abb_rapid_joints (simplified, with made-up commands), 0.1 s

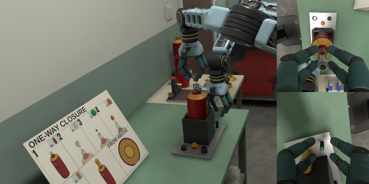R joints 112 27 -128 106 -77 59 91, 437 -102 82, 0 0 -100, -93 37 0, 28, tips 19 -22 131, 19 22 131, -19 22 131, -19 -22 131. L joints 120 11 -109 73 -58 88 49, 507 24 284, 0 0 -100, 99 -12 0, 16, tips 19 16 131, 19 -16 131, -19 -17 132, -19 18 132. Torso joints 669. Base. Camera 276 1145 673, 35 -87 -35, -94 -33 -14
T_ROB_R: MoveAbsJ [111.8,26.6,-128.1,106.0,-76.9,58.7,91.0], v10, fine, tool0;
T_ROB_R: g_MoveTo 27.6;
T_ROB_R: Set_thumb [18.6,-21.7,131.3];
T_ROB_R: Set_index [18.6,22.0,131.2];
T_ROB_R: Set_middle [-18.6,22.0,131.2];
T_ROB_R: Set_ring [-18.6,-22.0,131.2];
T_ROB_L: MoveAbsJ [119.6,11.0,-109.3,72.6,-58.5,87.5,48.9], v10, fine, tool0;
T_ROB_L: g_MoveTo 15.6;
T_ROB_L: Set_thumb [18.6,15.9,130.9];
T_ROB_L: Set_index [18.6,-15.9,131.2];
T_ROB_L: Set_middle [-18.6,-17.3,131.6];
T_ROB_L: Set_ring [-18.6,17.8,131.6];
Set_torso [669.3];
Set_base [0.0,0.0,0.0];

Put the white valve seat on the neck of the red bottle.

T_ROB_R: Set_thumb [18.6,-22.0,131.3];
T_ROB_R: Set_index [18.6,21.9,131.6];
T_ROB_R: Set_middle [-18.6,21.9,131.6];
T_ROB_R: Set_ring [-18.6,-21.9,131.6];
T_ROB_L: MoveAbsJ [119.5,10.9,-109.3,72.5,-58.5,87.4,48.9], v10, fine, tool0;
T_ROB_L: g_MoveTo 15.3;
T_ROB_L: Set_thumb [18.6,15.9,131.0];
T_ROB_L: Set_index [18.6,-15.4,130.9];
T_ROB_L: Set_middle [-18.6,-8.6,128.7];
T_ROB_L: Set_ring [-18.6,7.8,128.6];
